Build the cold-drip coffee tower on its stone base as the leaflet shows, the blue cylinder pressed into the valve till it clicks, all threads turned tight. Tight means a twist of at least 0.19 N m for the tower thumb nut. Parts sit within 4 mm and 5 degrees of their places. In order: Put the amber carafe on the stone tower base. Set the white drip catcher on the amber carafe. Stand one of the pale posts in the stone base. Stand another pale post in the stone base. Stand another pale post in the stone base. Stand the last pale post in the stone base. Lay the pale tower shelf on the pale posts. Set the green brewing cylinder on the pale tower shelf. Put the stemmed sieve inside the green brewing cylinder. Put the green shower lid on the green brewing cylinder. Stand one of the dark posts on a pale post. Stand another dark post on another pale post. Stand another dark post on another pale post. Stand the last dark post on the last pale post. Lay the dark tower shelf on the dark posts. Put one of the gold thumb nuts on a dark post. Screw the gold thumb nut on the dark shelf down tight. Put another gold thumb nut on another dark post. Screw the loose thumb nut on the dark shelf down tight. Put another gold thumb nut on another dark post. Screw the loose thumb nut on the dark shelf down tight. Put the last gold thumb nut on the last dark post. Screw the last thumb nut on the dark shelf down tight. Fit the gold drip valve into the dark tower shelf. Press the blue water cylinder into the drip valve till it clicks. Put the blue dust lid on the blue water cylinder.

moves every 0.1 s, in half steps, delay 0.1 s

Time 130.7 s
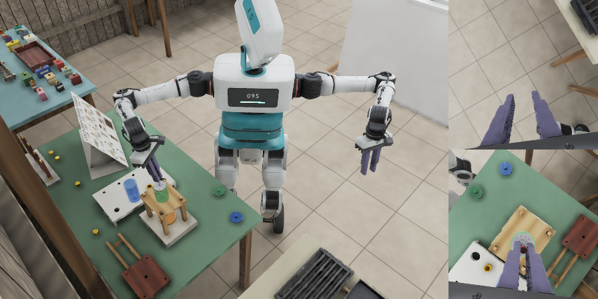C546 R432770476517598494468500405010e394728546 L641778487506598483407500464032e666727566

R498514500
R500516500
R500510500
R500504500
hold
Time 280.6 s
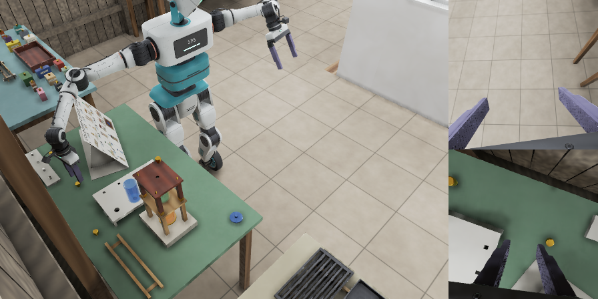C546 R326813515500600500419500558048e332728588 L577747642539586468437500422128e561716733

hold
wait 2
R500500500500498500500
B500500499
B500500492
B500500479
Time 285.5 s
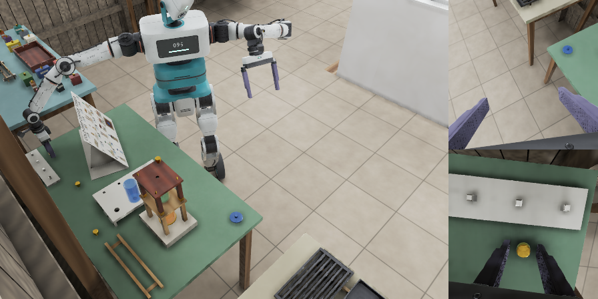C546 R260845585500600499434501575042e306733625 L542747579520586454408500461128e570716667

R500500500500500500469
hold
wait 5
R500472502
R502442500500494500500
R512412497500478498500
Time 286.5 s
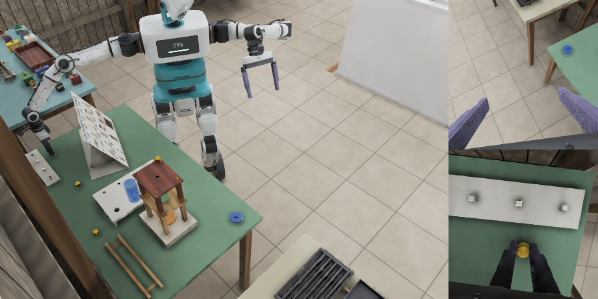C546 R260839585500600499433500574023e304729630 L542747579520586454408500461128e570716667

R523398492500456498500e478476579 Le498500500
R531404486500430500500e485482563 Le498500500
R541420483502410500500e493488544
R550428482502400500500
R552430478500398498500
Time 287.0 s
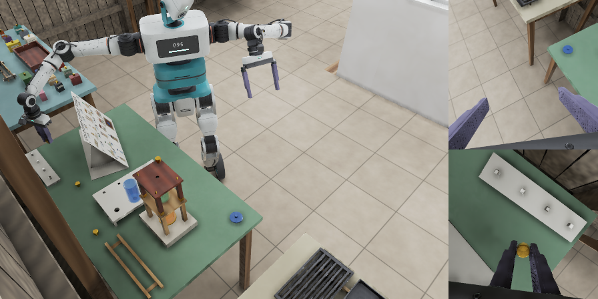C546 R268816581500600499403500525023e300725645 L542747580520587454408500461128e570716667

R550432480500400498500
R550432478502400500500
R550430478502400500500
R550430480500402498500
R552430480500402498500e499504492
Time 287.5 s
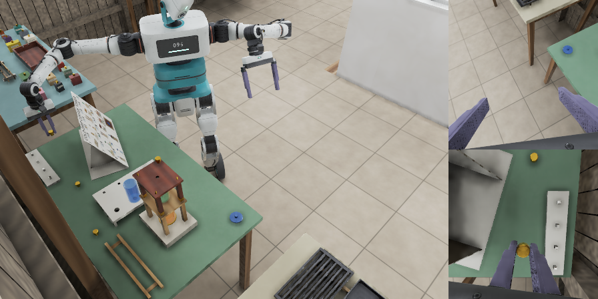C546 R282797576500600500424499435023e300724649 L542747579520586454408500461128e570716667

R550430478500400500500e499504484
R550430478500400500500e502502478
R550432478500400498500
R550432478500400498500
R552430478500402500500
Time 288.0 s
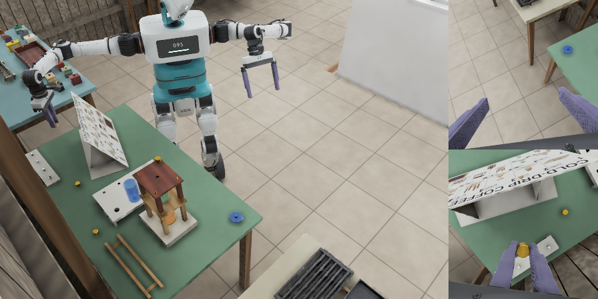C546 R295777570500600499509499400023e300724645 L542747579520586454408500461128e570716667

R558432474500402500500
R566434471502400500500
R583440462500404500500
R598448455500410500500
R608460454500424500500e529480430
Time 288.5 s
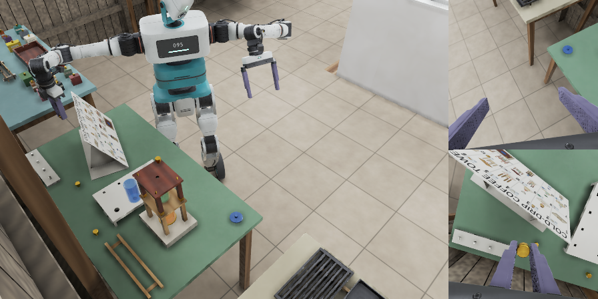C546 R315760561500600499585500447023e303722632 L542747579520586454408500461128e570716667

R612472451500438498500e533476432
R614484451500452498500
R616492451500462500500
R616498449500468500500
R616500449498472498500
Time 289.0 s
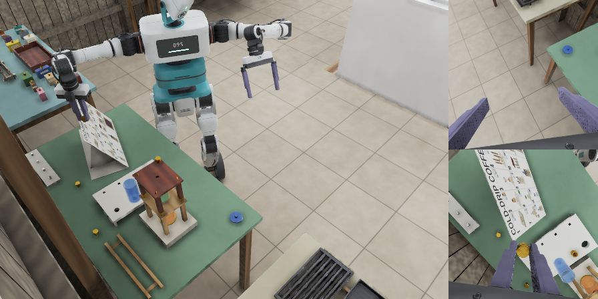C546 R349754547499600500600501498023e317716607 L542747579520586454408500461128e570716667

R614500451498472498500e561478439
R606500454498474498500e565470443
R583498464498480500500e553478458
R556500476498488500500e538488473
R525500488498494498500
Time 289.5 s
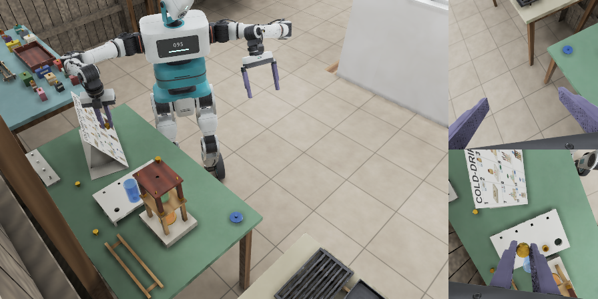C546 R373754537499600500598501518023e330712595 L542747579520586454408500461128e570716667

R506498496
hold
R500500500
hold
hold
B500500504
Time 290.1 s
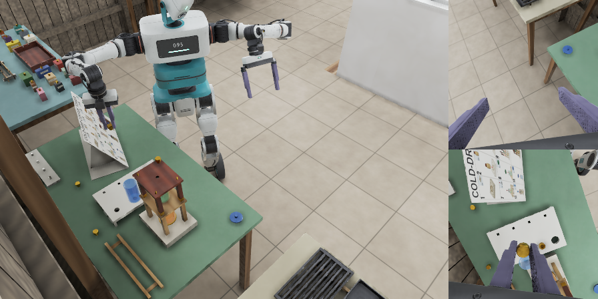C546 R375754536501600499598500520023e332711593 L542747579520586454408500461128e570716667

B500500514
B500500527
L502500502 B500500541
R504498500 L504500502 B500500553
B500500563
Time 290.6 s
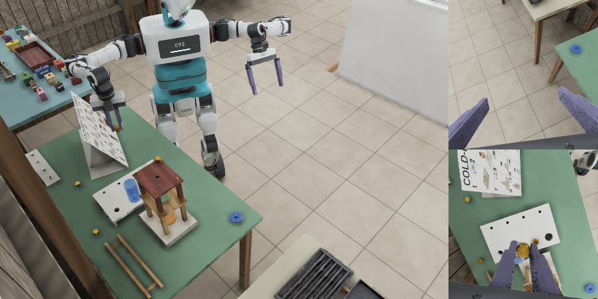C546 R386754532501600500596499527023e339711586 L549747588523586456411500454128e571716678

R502500500 B500500569
L500500502 B500500572
R500500500 B500500571
B500500568
B500500562
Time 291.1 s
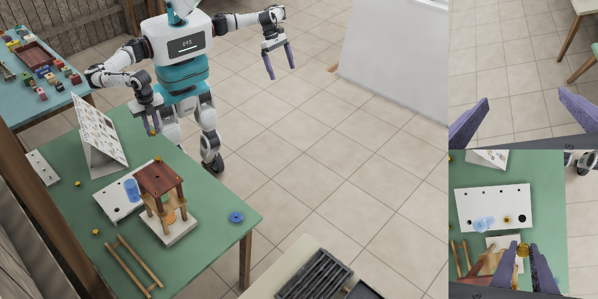C546 R427754525500600500586500551023e368711565 L570747622534586463426500433128e567716714

B500500553
B500500541
L500500498 B500500528
R498500498 B500500514
R496500498 L498500496 B503500503
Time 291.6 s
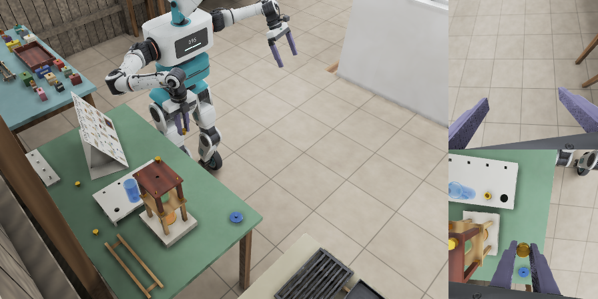C546 R456754526500600500575500566023e390711555 L578747648540586469440500420128e559716738

B510500499
B520500499
B530500500
B539500500
B546500501
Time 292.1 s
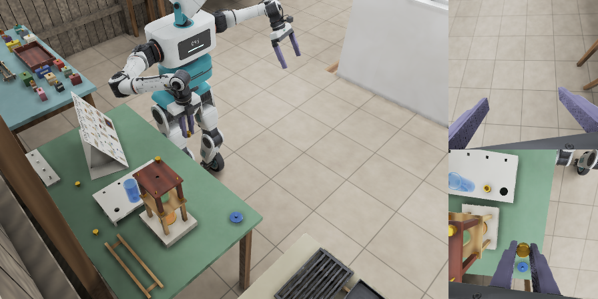C546 R463754519501600500575500566023e399711546 L585747641540586470440500420128e567716729

B552500501
B558500500
B563500500
B566500500
R500500500 B568500500
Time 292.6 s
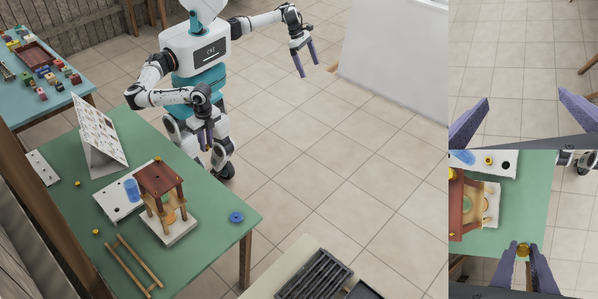C546 R482754499501600500575500566023e416711527 L604747621540586470440500420128e584716711

B568500500
B567500500
B565500500
B561500500
B556500500
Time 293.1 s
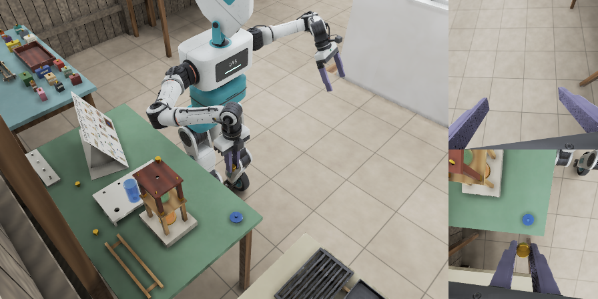C546 R510754469501600500575500566023e446711496 L632747591540587470440500420128e614716679

B550500500
B544500500
B536500500
B527500500
B518500500
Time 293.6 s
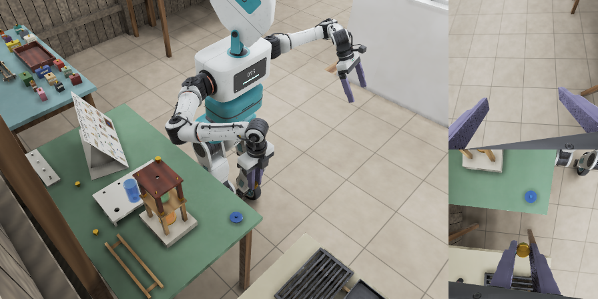C546 R526754453501600500575500566023e460711481 L648747574540587470440500420128e628716664

B509500500
B502500496
B499500488
B499500476
R498500498 L498500498 B500500465
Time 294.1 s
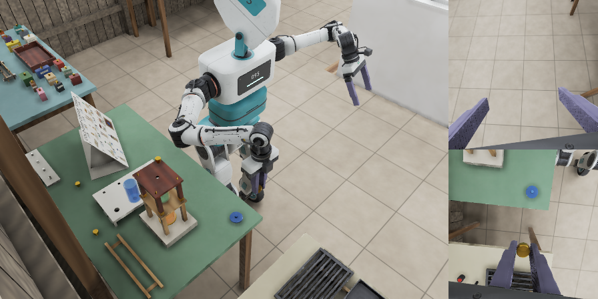C546 R526754449501600500576500565023e461711478 L650747569540586469439500421128e632716659

B501500455
R498500500 L500500498 B501500446
L500500498 B500500438
R498500500 B500500431
B500500427
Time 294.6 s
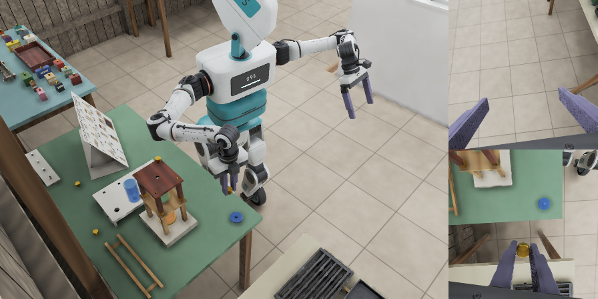C546 R498754448501600500586500550023e438711489 L642747543533587463426500433128e640716635

R498500500 B500500424
L500500500 B500500423
B500500423
B500500425
B500500429
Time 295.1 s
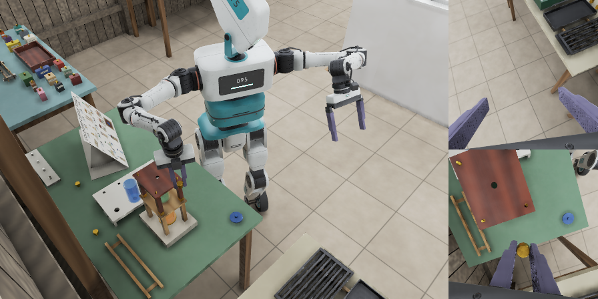C546 R453754457501600499597499523023e408711513 L618747506521587455410500457128e643716595

R502500500502500502500 B500500434
B500500441
B500500450
R500498500 B500500459
B500500469
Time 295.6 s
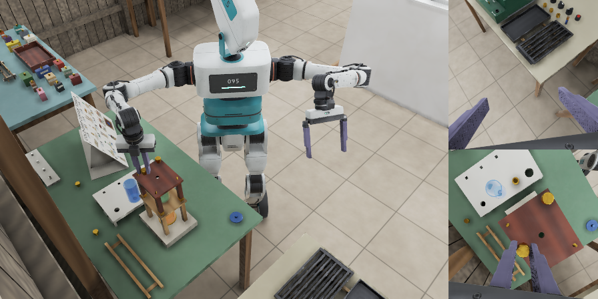C546 R417754475500600500600500498023e387711542 L589747481509587451402500481128e635716558

R502498500 L502500502 B500500480
hold
R504500498 L504500500
R502500498
hold
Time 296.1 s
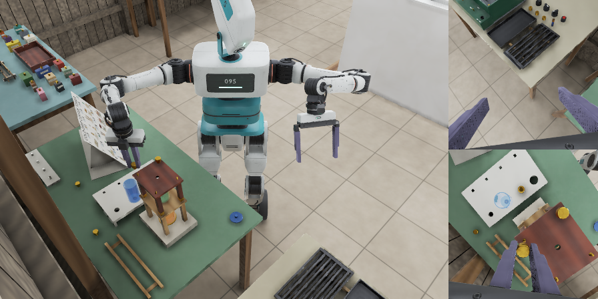C546 R411754479500600500600500493023e386711546 L584747477507586450401500486128e634716554

hold
hold
hold
R500514500
R500528500
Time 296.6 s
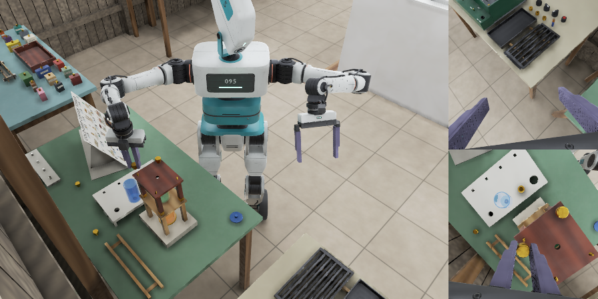C546 R411754479500600500600500493023e385712546 L584747477507586450401500486128e634716555

R498532498
R498526498
R500514500
hold
hold
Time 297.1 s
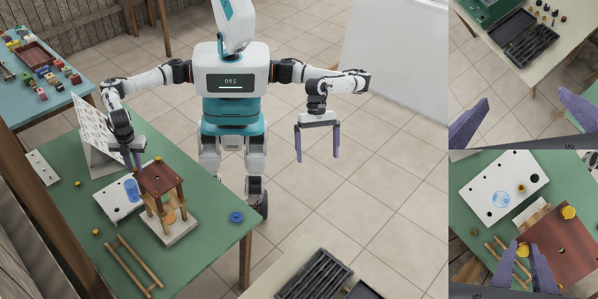C546 R411761479500600500600500493023e385714546 L584747477507586450401500486128e634716554

hold
R502502502
R504506502
R502510502
R500512502
R500510500500500498500
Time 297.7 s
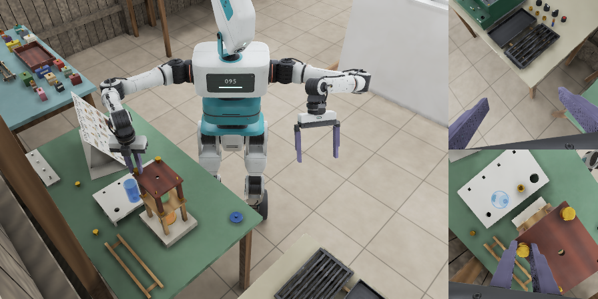C546 R411763479500600500600500493023e384715547 L584747477507586450401500486128e634716554

hold
hold
hold
R500504500
R500510500500500502500
R500510500
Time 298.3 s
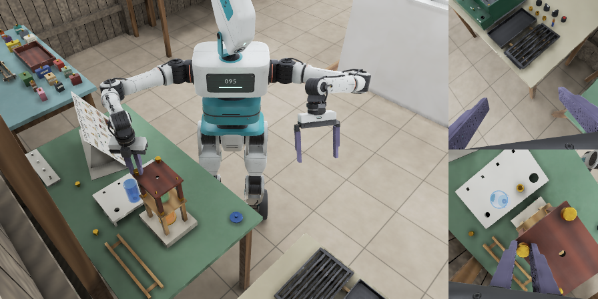C546 R411763479501600500600499493023e384715547 L584747477507586450401500486128e634716554

R500508500500508500500
R498510500500544500500
R498510500500582500500
R498510500502600500500e500498500
R498510500502604500500e500494502
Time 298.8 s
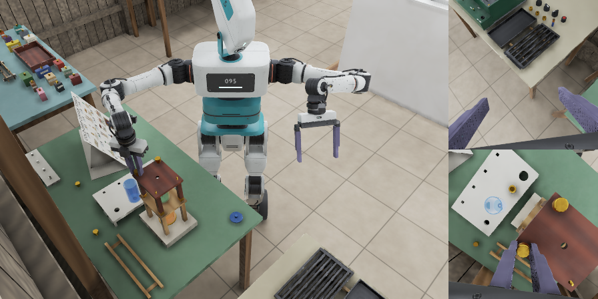C546 R412764479500600500589500454023e384715547 L584747477507586450401500486128e634716555

R498510500502606502500
R498510500500606502500
R498510500500604500500
R498510500502604500500e500498500
R498510500502606500500e500496500
